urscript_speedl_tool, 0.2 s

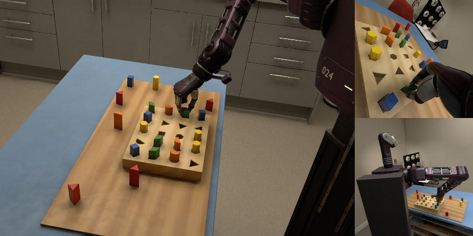R 72 610 907, 1 100 0, -91 1 -40, 6, tips 12 25 104, 13 49 105, 6 38 53, -8 35 47, -18 35 43. Base. Camera 675, 5 58 82, 100 -8 0

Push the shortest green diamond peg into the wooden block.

speedl(in_tool([-0.001, 0.001, -0.007, 0.00, 0.00, 0.00]), a=5)
rq_move(233)
set_thumb([-0.007, -0.048, 0.010])
set_index([-0.006, 0.046, 0.012])
set_middle([0.000, 0.000, 0.000])
set_ring([0.000, -0.008, 0.001])
set_little([-0.001, -0.007, 0.000])
set_base([0.000, 0.000, 0.00])
